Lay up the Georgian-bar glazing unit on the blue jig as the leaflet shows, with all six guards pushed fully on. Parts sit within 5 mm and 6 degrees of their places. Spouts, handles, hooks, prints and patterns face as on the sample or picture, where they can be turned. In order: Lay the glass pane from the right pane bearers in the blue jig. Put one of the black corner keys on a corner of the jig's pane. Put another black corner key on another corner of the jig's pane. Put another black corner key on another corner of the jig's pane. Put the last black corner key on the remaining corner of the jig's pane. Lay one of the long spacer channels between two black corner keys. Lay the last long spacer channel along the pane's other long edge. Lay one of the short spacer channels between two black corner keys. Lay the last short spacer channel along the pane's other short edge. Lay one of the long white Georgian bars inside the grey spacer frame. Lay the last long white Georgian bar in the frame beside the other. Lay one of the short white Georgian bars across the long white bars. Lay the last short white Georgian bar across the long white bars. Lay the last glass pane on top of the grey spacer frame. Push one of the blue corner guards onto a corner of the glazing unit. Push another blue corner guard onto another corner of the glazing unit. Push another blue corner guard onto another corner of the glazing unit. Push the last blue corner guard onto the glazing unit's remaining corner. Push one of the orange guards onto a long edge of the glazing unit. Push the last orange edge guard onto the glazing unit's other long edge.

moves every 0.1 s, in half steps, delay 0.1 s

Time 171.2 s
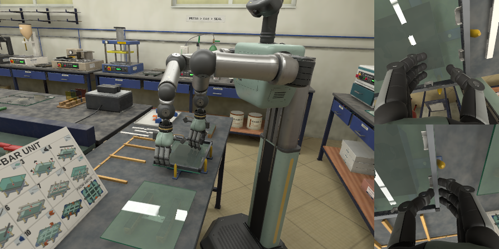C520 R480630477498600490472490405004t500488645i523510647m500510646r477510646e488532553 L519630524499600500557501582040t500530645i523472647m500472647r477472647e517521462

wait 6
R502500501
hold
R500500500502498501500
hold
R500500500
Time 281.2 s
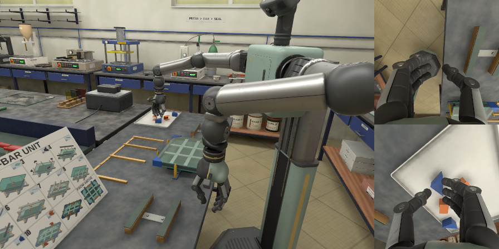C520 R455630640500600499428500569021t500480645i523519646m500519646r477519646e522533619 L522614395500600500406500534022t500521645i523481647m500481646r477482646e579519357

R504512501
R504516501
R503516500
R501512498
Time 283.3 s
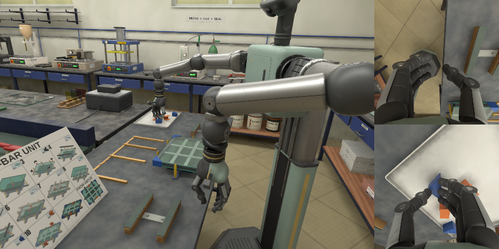C520 R455634640500600500428500569011t500481646i523512646m500510647r477509647e521536618 L522614395500600500406500534022t500521645i523481647m500481646r477482646e579519357

R508486486499488502500
R514480473500476500500
R521476453500458500500
R526474435500440500500
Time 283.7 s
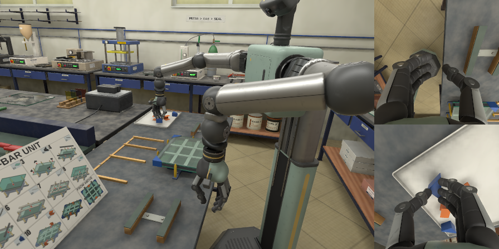C520 R457631635499600499416500555011t500481646i523512646m500510647r477509647e526532623 L522614395500600500406500534022t500521645i523481647m500481646r477482646e579519357

R532476417498426499500
R533480411498418499500
R536480408497412500500e518478515
R537480406499412502500
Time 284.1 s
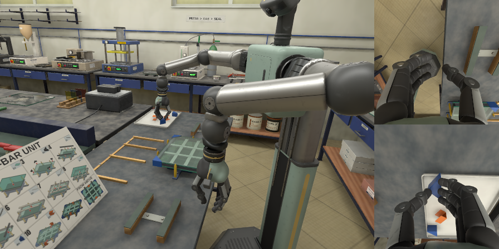C520 R464626617499600499400499497011t500481646i523512646m500510647r477509647e533528628 L522614395500600500406500534022t500521645i523481647m500481646r477482646e579519357

R537480406500412500500
R537482409498414499500
R534480407498414499500
R536480408500414500500e483484486
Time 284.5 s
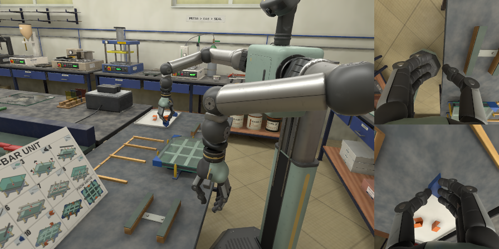C520 R471623599499600499418499443011t500481646i523512646m500510647r477509647e534526629 L522614395500600500406500534022t500521645i523481647m500481646r477482646e579519357

R535482409500414500500
R535482409498414499500
R536480408498412499500
R536480408498412499500
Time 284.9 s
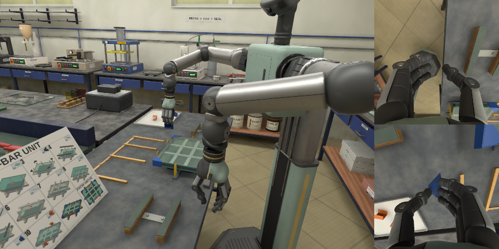C520 R479619576499600499478499402011t500481646i523512646m500510647r477509647e529523625 L522615395500600500406500534022t500521645i523481647m500481646r477482646e579519357

R536482408500414500500e460480462
R535482409500414500500
R535482409500414500500
R535484409498414499500
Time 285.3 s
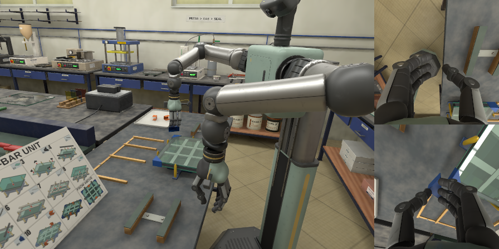C520 R486615556499600500543500410011t500481646i523512646m500510647r477509647e520519617 L522614395500600500406500534022t500521645i523481647m500481646r477482646e579519357

R536490411498414499500
R536494411500414500500e451484434
R535496409500414500500e451480427
R535496409498412499500
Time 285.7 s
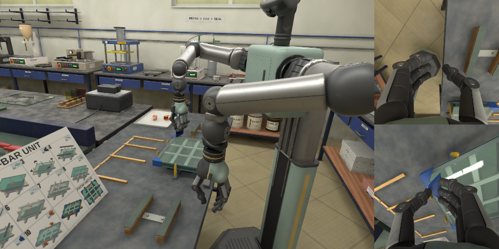C520 R494613536499600500589500455011t500481646i523512646m500510647r477509647e510515602 L522614395500600500406500534022t500521645i523481647m500481646r477482646e579519357

R536498411498414499500
R533496411499414502500
R535496409499412502500e467488408
R535496412498414499500e474486406
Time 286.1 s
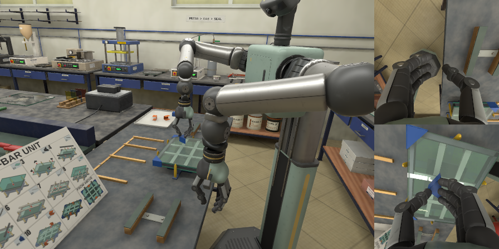C520 R501613516499600500598501520011t500481646i523512646m500510647r477509647e502513584 L522615394500600500406500534022t500521645i523481647m500481646r477482646e579519357

R535498412498414499500e479488405
R535498409497414500500
R535498409499414502500
R535496412499414502500
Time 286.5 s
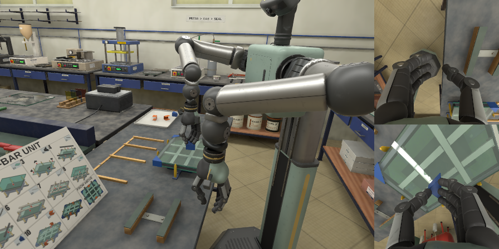C520 R509613496500600500566501575011t500481646i523512646m500510647r477509647e498511562 L522615394500600500406500534022t500521645i523481647m500481646r477482646e579519357

R535496412499412502500
R534496414500414500500
R534498414500416500500e518484402
R533502415497418500500
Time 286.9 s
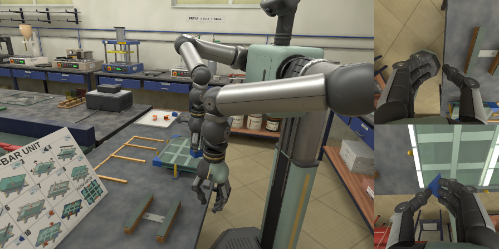C520 R515613478500600500514500599011t500481646i523512646m500510647r477509647e499509546 L522615394500600500406500534022t500521645i523481647m500481646r477482646e579519357

R529512425497426500500
R525524437500436500500
R521536453500450500500
R514542470499468502500
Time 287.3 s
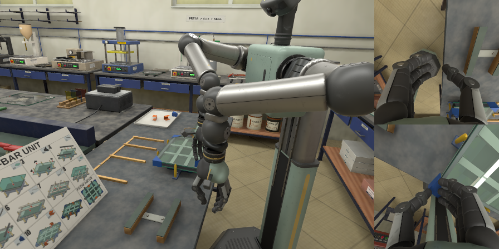C520 R521617462500600500462500592011t500481646i523512646m500510647r477509647e504509527 L522615394500600500406500534022t500521645i523481647m500481646r477482646e579519357

R508538486497484500500
R505530496500492500500
R502518501
R503510502499500502500
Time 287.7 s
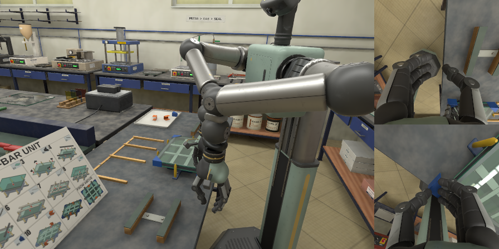C520 R522625459500600500451500587011t500481646i523512646m500510647r477509647e506514520 L522615394500600500406500534022t500521645i523481647m500481646r477482646e579519357

hold
hold
R500498503
hold
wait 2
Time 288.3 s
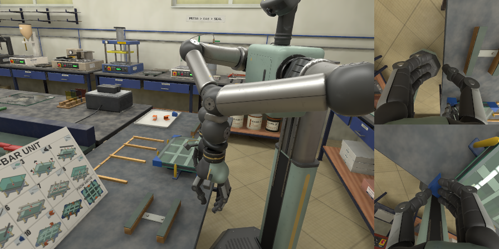C520 R522626459499600499451500587011t500481646i523512646m500510647r477509647e506514520 L522615394500600500406500534022t500521645i523481647m500481646r477482646e579519357

R502498504
R503498507
hold
hold
hold
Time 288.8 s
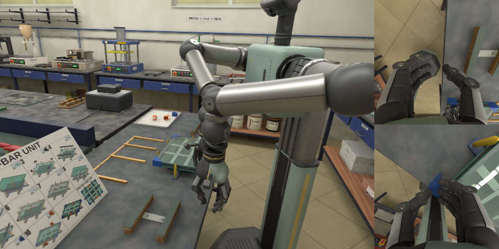C520 R522626459499600499451500587011t500481646i523512646m500510647r477509647e506514520 L522615394500600500406500534022t500521645i523481647m500481646r477482646e579519357

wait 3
R499498504
R500498507498498499500
R498498510500496497500
R495498514500494497500
R495498514
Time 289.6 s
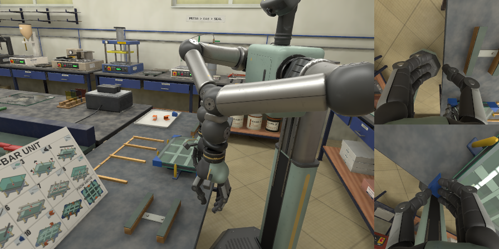C520 R522626461501600499449501586011t500481646i523512646m500510647r477509647e505514523 L522615394500600500406500534022t500521645i523481647m500481646r477482646e579519357

R497498515
R497498515500498500500
R494500515
R491500516
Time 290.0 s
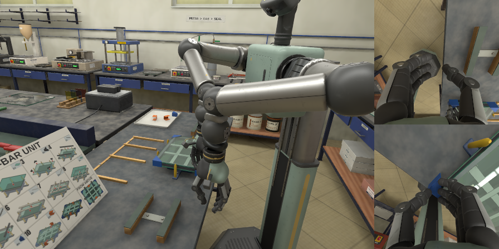C520 R520626464501600499447501585011t500481646i523512646m500510647r477509647e504514525 L522615394500600500406500534022t500521645i523481647m500481646r477482646e579519357

R490498517
R488500524
R488500528
R486500530
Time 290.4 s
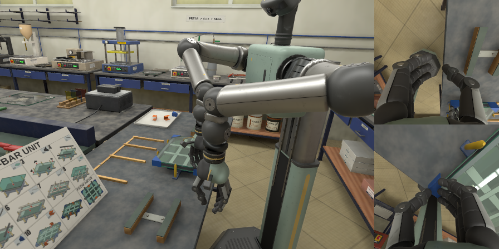C520 R519625465502600498447503585011t500480646i523511646m500509647r477508647e503513528 L522615394500600500406500534022t500521645i523481647m500481646r477482646e579519357

R483502532505502503500
R481500533
R481500533
R483502532
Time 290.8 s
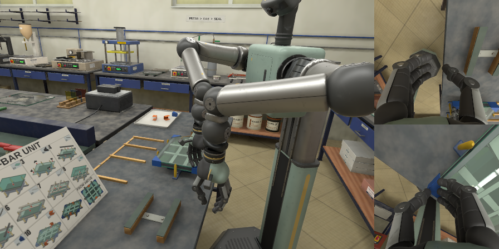C520 R517626469501600498448502585011t500479646i523510646m500508647r477507647e502513532 L522615394500600500406500534022t500521645i523481647m500481646r477482646e578519357

R484502530
R486502527
R485502528
R486500527508500503500
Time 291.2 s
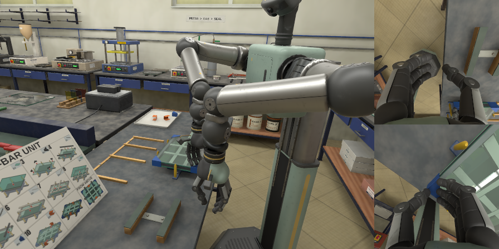C520 R516626470502600497448504585011t500477646i523509645m500506646r477505647e501513534 L522615394500600500406500534022t500521645i523481647m500481646r477482646e578519357

hold
hold
hold
hold
hold
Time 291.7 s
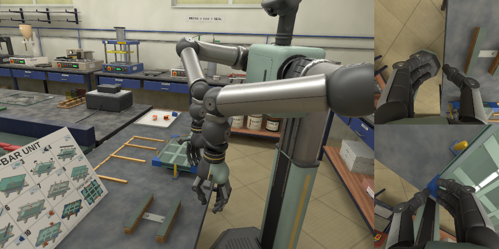C520 R516626470502600497448504585011t500477646i523508645m500506646r477505646e501513535 L522615394500600500406500534022t500521645i523481647m500481646r477482646e578519357

hold
R488500524t500530487i500494497m500492495r500491495
R491500520t500520493i500500499m500500498r500500498
R491500516t500508498i500507501m500509500r500510500
R495496511t500503499i500509502m500511501r500513500
R499490504i500509502m500511501r500512501
R503484500t500507498i500505501m500506501r500507501
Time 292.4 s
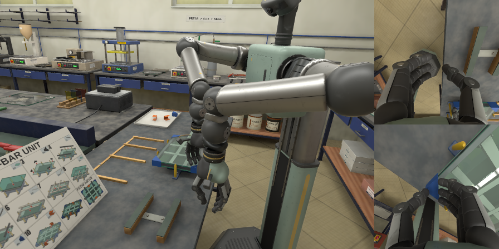C520 R515625471501600499448502585022t500474647i523515646m500514646r477514646e502512533 L522614395500600500406500534022t500521645i523481647m500481646r477482646e578519357

R504478498t500509497r500502500
R506476495t500503499
R504478498
R502482501
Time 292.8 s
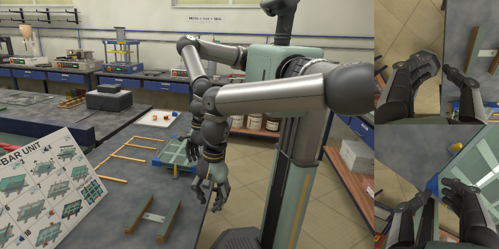C520 R516621470501600500448500585019t500481645i523518647m500518647r477518647e502510532 L522615395500600500406500534022t500521645i523481647m500481646r477482646e578519357

hold
hold
hold
B500499498
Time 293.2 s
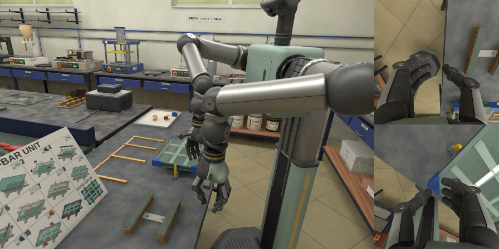C520 R516619470501600501448500585019t500481645i523518647m500518647r477518647e503508532 L522615394500600500406500534022t500521645i523481647m500481646r477482646e579519357

R503498502 B501497493
B502494485
B503490476
B503486467
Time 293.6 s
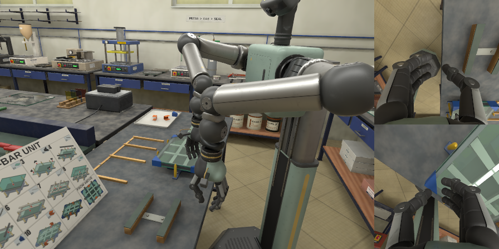C520 R515619473500600501450500586019t500481645i523518647m500518647r477518647e503508535 L519615397500600501407500536022t500521645i523481647m500481646r477482646e575519359

B504483460
B505481452
B505478446
B505476441
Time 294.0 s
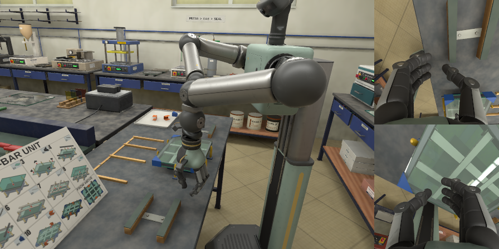C520 R508619495501600500462500593019t500481645i523518647m500518647r477518647e506508562 L502615420500600500413500549022t500521645i523481647m500481646r477482646e548519376

B506473436
B507471430
B507469425
B507468422
